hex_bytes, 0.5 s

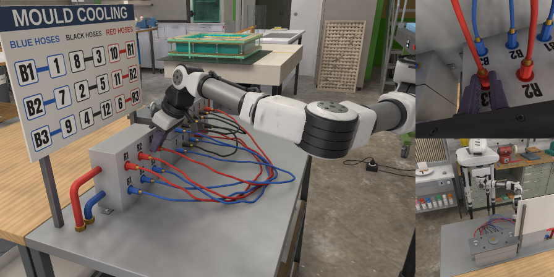R -150 366 837, -45 88 18, -38 0 -93, 14. Base. Camera 489, -1 38 92, 100 2 0

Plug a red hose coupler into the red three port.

8088007F4800800800BB5800800800
